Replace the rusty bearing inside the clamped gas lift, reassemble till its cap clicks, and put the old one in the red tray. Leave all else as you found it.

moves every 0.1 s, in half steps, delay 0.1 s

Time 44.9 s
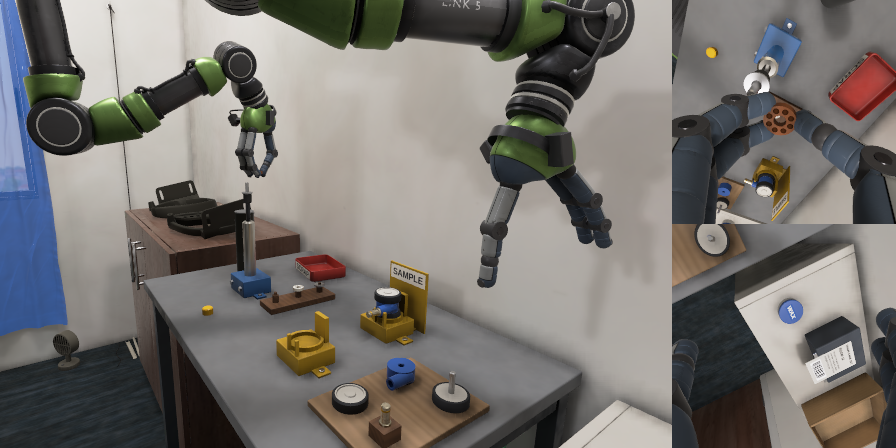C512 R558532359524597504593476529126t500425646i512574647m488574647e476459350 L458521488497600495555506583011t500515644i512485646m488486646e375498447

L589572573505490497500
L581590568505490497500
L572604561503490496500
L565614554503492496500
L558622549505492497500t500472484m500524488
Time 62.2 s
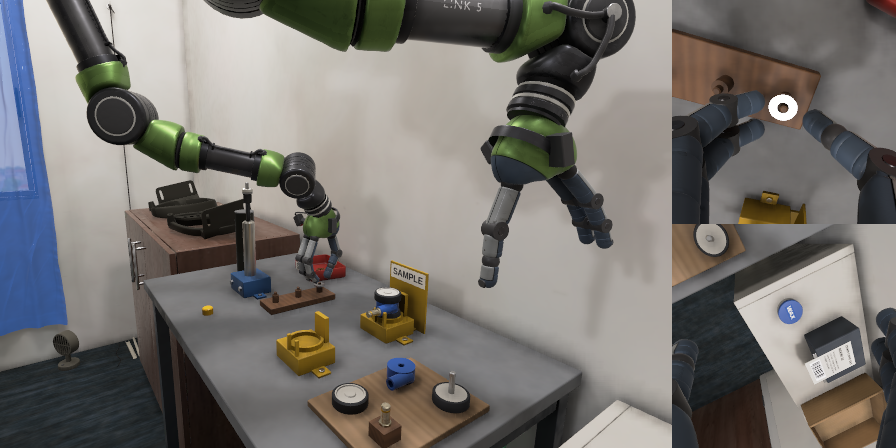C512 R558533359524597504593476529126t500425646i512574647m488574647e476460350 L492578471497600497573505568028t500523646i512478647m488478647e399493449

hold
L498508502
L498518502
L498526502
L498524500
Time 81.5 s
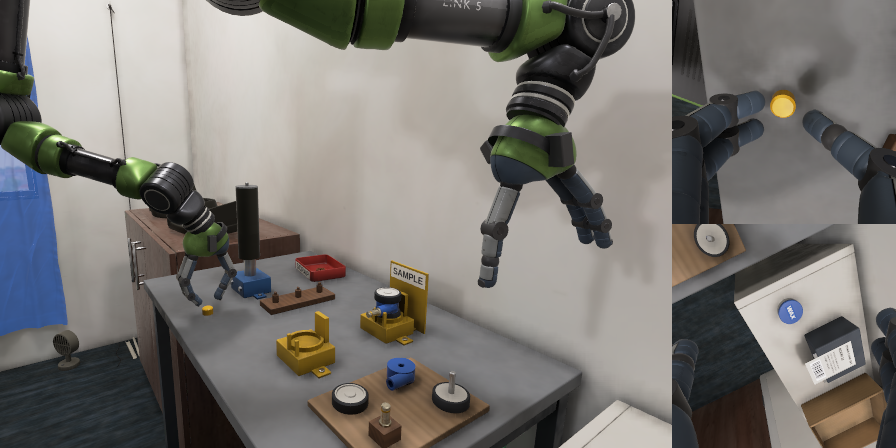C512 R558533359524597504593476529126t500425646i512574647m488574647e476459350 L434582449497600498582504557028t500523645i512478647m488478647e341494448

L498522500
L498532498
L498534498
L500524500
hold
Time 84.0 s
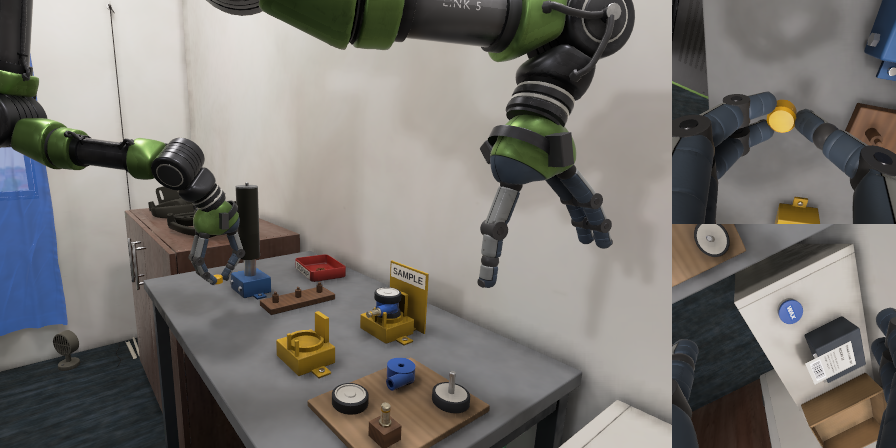C512 R558533359524597504593476529126t500425646i512574647m488574647e476459350 L441568448497600497578504563013t500516645i512486647m488486647e344495448

L542368532498484502500
L537370541500484502500
L533372551500484500500
L530376559500482500500
L524380570500482502500
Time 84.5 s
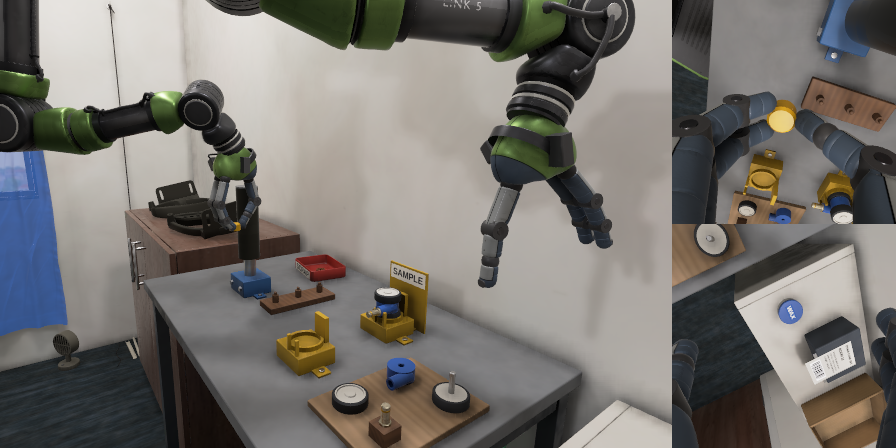C512 R558533359524597504593476529126t500425646i512574647m488574647e476459350 L450540457497600496569505572013t500516645i512486647m488486647e355497445

L519386579500482502500
L508400590500484502500
L496418598500484502500
L485448595500486502500
L478476584500488500500
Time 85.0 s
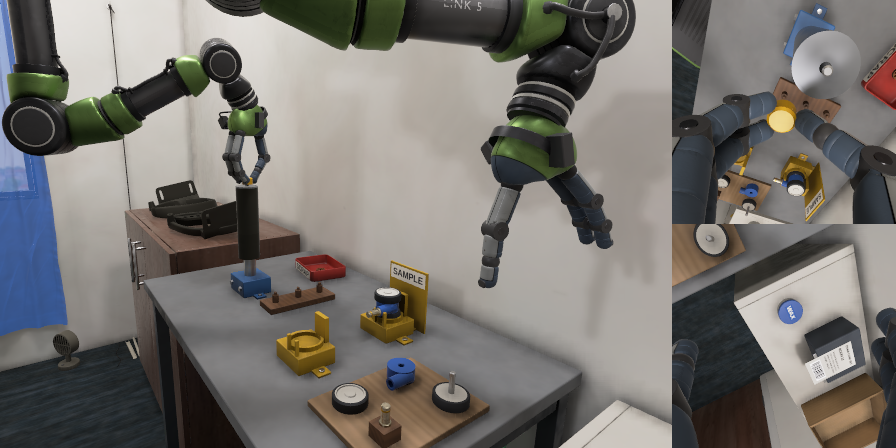C512 R558533359524597504593476529126t500425646i512574647m488574647e476459350 L452521475496600494560507580013t500516645i512486647m488486647e367498445

L480500558
L486512530502496500500
L492514511502498500500
hold
hold
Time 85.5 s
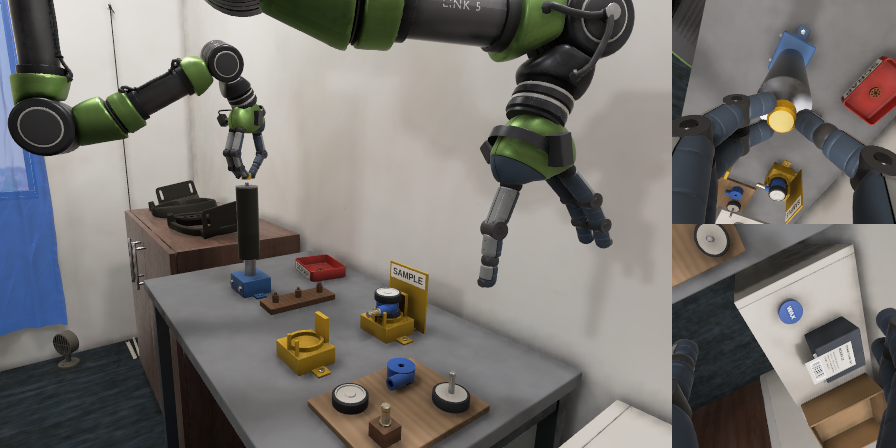C512 R558533359524597504593476529126t500425646i512574647m488574647e476459350 L450522482496600494557507582013t500516645i512486647m488486647e367498444

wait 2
L498500500
L498504498
L498512498
L498518498t500496499i500504499m500504499
L498514500t500499500i500501500m500501500
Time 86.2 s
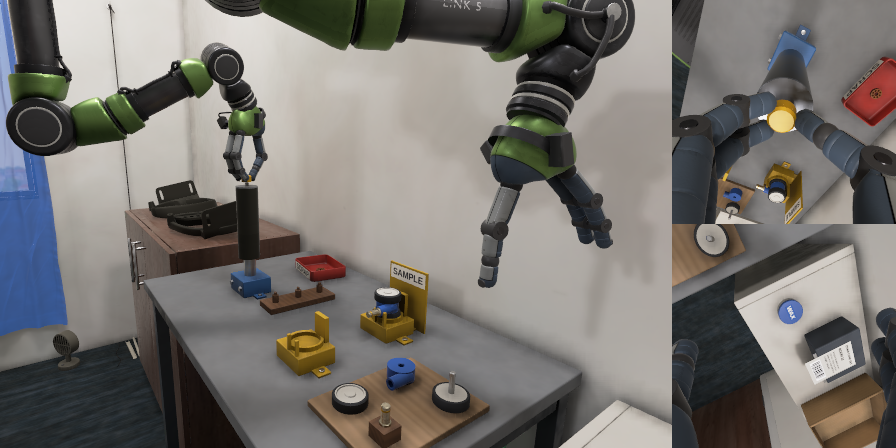C512 R558533359524597504593476529126t500425646i512574647m488574647e476459350 L450523482496600495557507582013t500516645i512486647m488486647e366498444

Lt500501500i500499500m500499500
Lt500502500i500498500m500498500
Lt500503500i500497500m500497500
L498500500t500504500i500496500m500496500
Lt500511500i500488500m500488500
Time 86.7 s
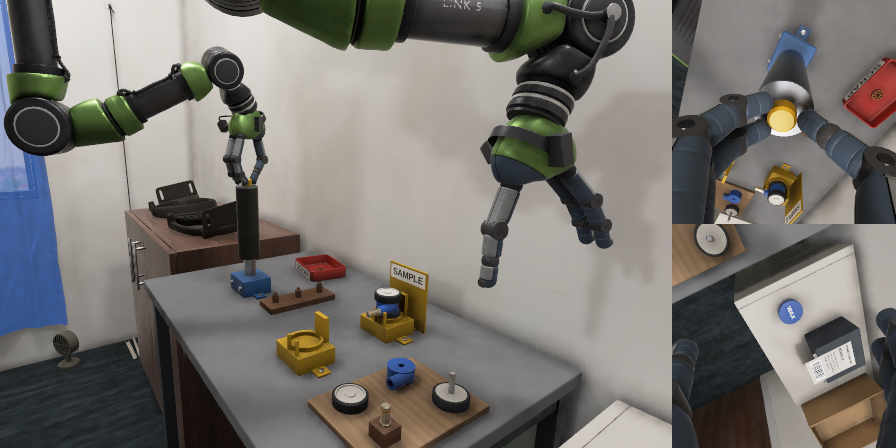C512 R558533359524597504593476529126t500425646i512574647m488574647e476459350 L450525482496600495557506582019t500519645i512483647m488483647e365498444

Lt500509500
hold
hold
Lt500503500i500497500m500497500
L498496500t500511500i500489500m500489500
L498494500t500519500i500481500m500481500
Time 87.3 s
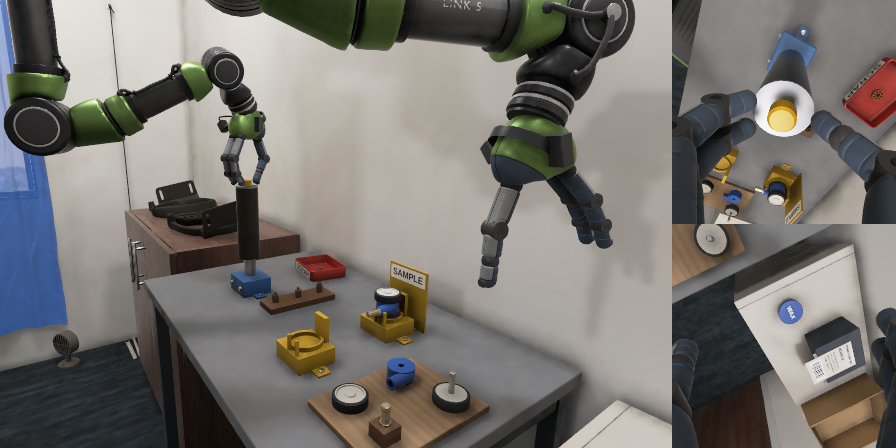C512 R558533359524597504593476529126t500425646i512574647m488574647e476459350 L450525482496600495557506582040t500529646i512472647m488471647e365498444

Lt500523500i500477500m500477500
L498494500i500483499
L498494500m500491499
L498494500
hold
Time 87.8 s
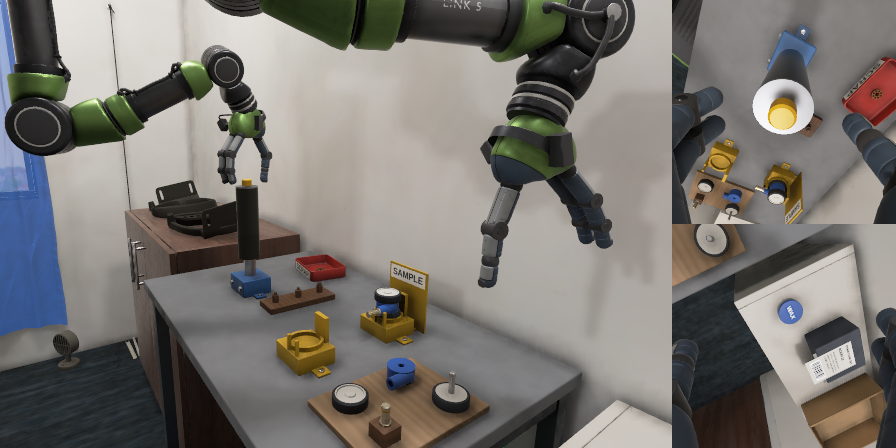C512 R558533359524597504593476529126t500425646i512574647m488574647e476459350 L450524482496600495557506582090t500554646i512447647m488447647e366498444

hold
L498504500502500498500
L496512497507500495500
L494518497509500495500
L495526495509500493500
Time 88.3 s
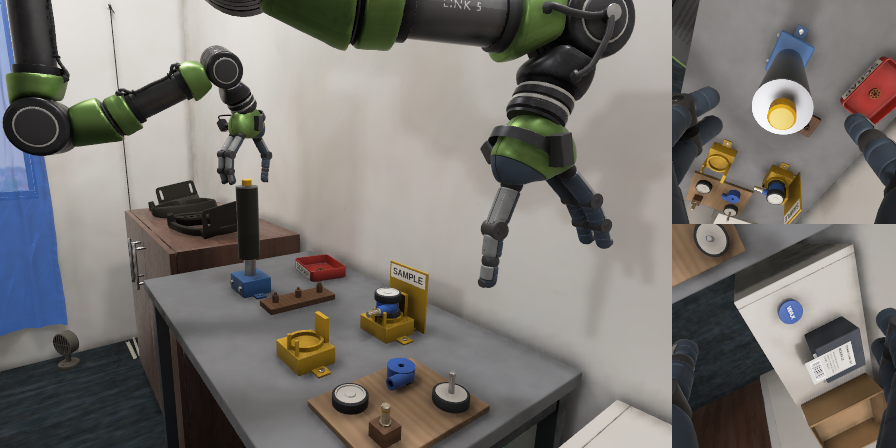C512 R558533359524597504593476529126t500425646i512574647m488574647e476459350 L450525481498600497557504582092t500555646i512446647m488446647e365498444

L494544497
L498564498
L498584500
L498592500
L498584500
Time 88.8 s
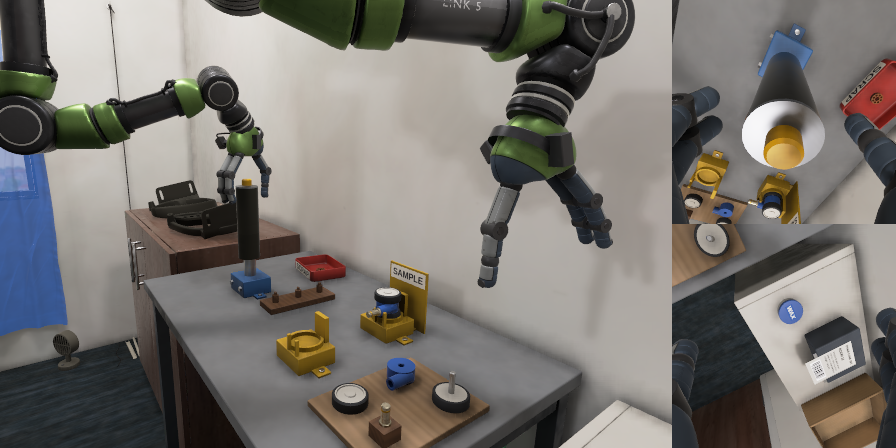C512 R558533359524597504593476529126t500425646i512574647m488574647e476459350 L450536481500600500557500582092t500555646i512446647m488446646e359498442

L496570499
L496554499
L496542499
L498536500
L498534500
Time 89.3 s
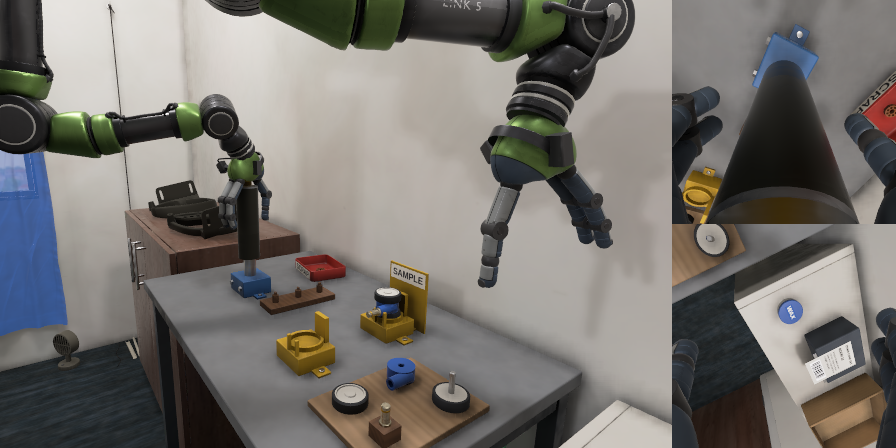C512 R558532359524597504593476529126t500425646i512574647m488574647e476459350 L450548481500600500557500582092t500555646i512446647m488446646e357498442

L496534499
hold
hold
hold
hold
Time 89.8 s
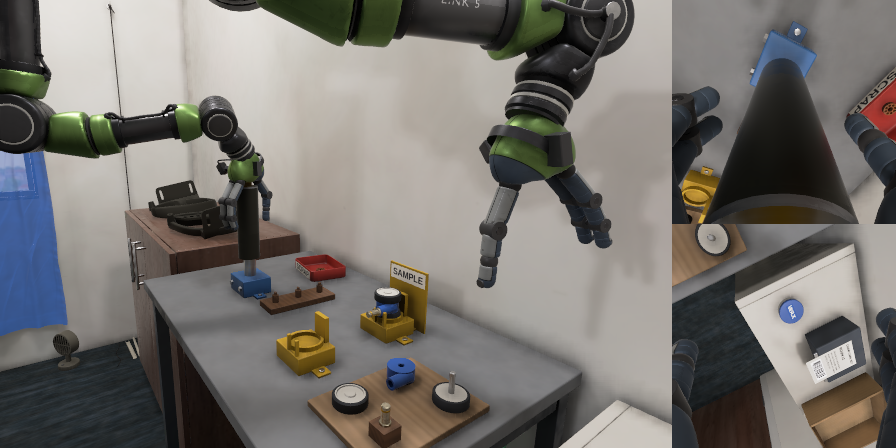C512 R557532359524597504593476529126t500425646i512574647m488574647e477458350 L450548481502600500557499582092t500555646i512446647m488446646e357498442

hold
L494514499
L494494499
L494464499
L496428499
L496398499
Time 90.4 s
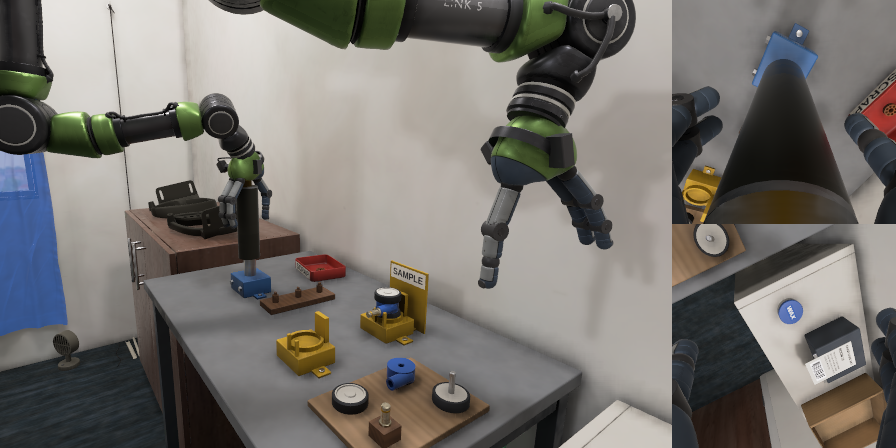C512 R558533359523597504593477529126t500425646i512574647m488574647e477459350 L450546481500600500557500582092t500555646i512446647m488446646e357498442

L496382497
L494380497
L496382499
L490388497
L483398494
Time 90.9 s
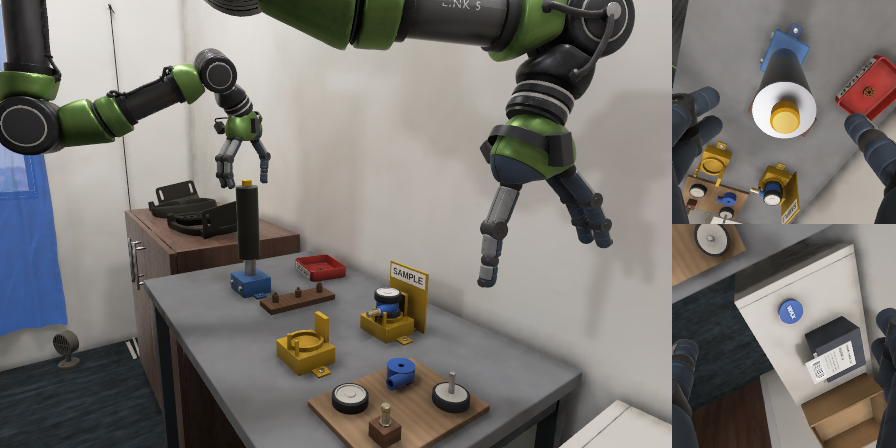C512 R558532359524597504593476529126t500425646i512574647m488574647e476459350 L450523481500600500557500582092t500555646i512446647m488446646e361498443

L464410485
L448426479
L443444476
L452460479
L469478488
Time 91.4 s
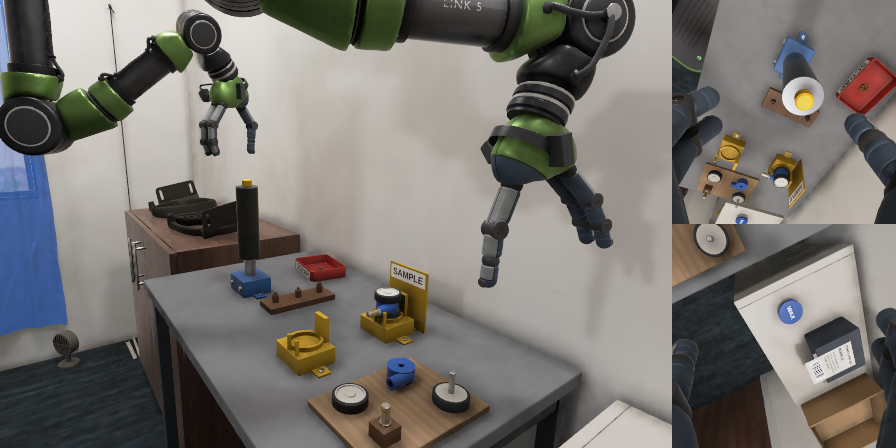C512 R558532359524597504593476529126t500425646i512574647m488574647e476459350 L442507478500600500557500582092t500555646i512446647m488446646e362498443

L485490494
hold
hold
hold
hold
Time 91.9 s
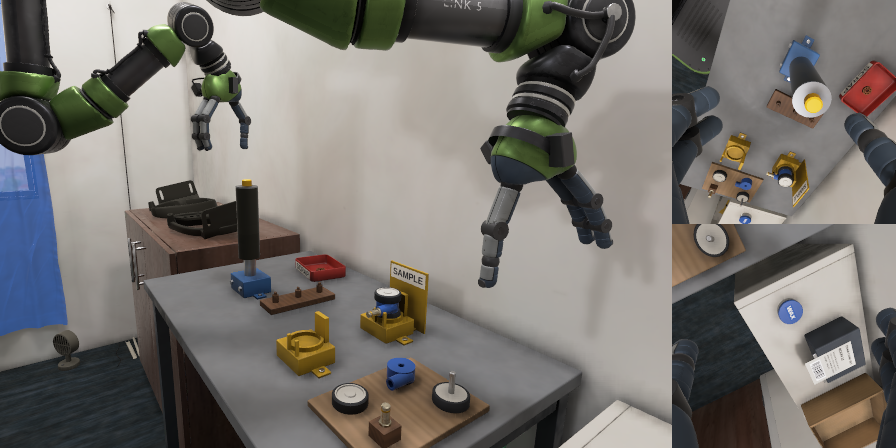C512 R558533359523597504593476529126t500425646i512574647m488574647e476459350 L440505477500600500557500582092t500555646i512446647m488446646e361498443

hold
hold
hold
hold
hold
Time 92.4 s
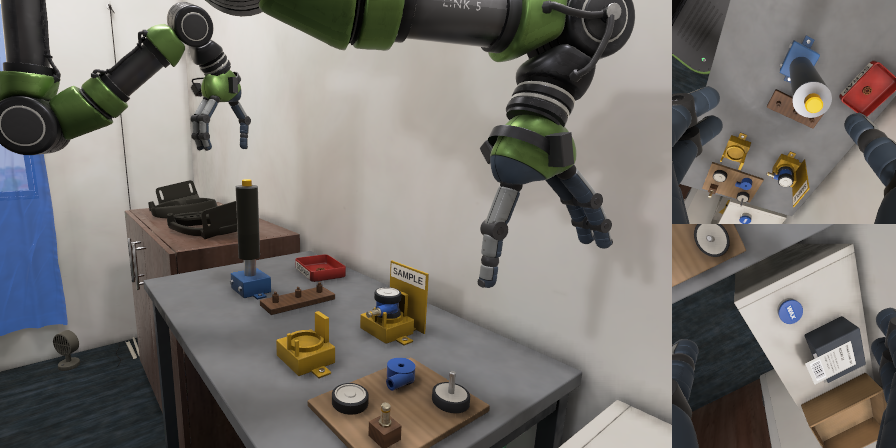C512 R558533359524597504593476529126t500425646i512574647m488574647e476459350 L440505476500600500557500582092t500555646i512446647m488446646e361498443

hold
hold
hold
hold
hold
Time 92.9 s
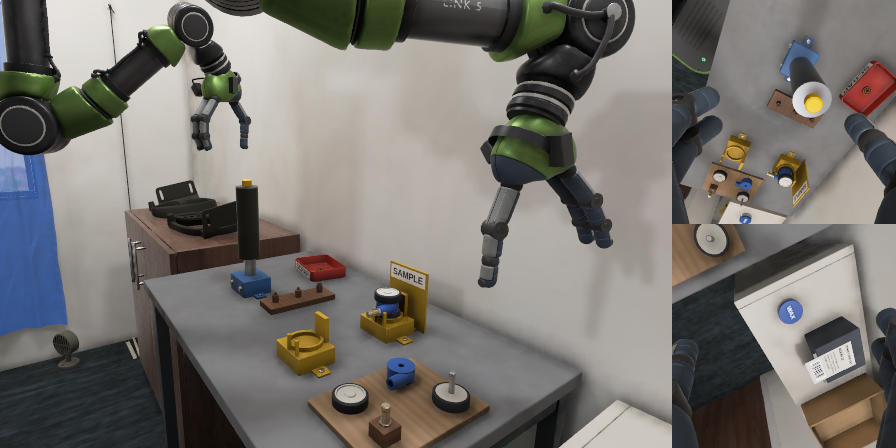C512 R558533359524597504593476529126t500425646i512574647m488574647e476459350 L440505476500600500557500582092t500555646i512446647m488446646e361498443

done
